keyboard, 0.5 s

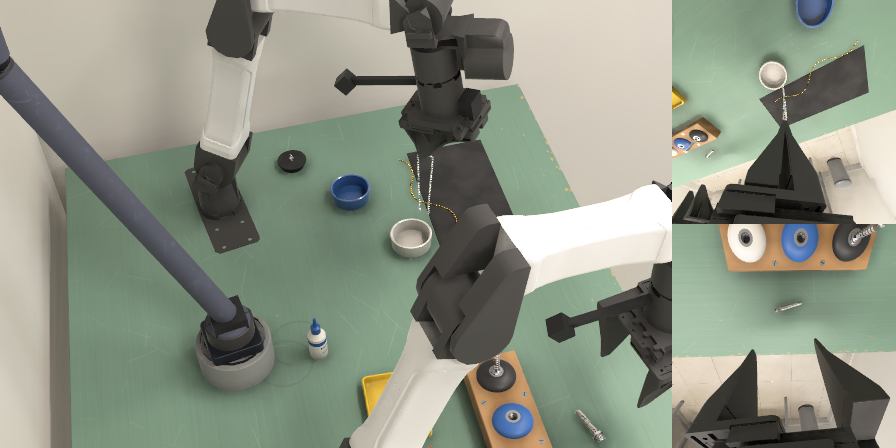R 249 1047 761, -2 100 3, -37 -3 93, 75. L 37 997 1112, 12 99 -2, 48 -4 87, 0. Camera 1166, -6 71 70, 100 8 0

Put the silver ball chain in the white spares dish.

L> a22 r2 s6 q1 j1
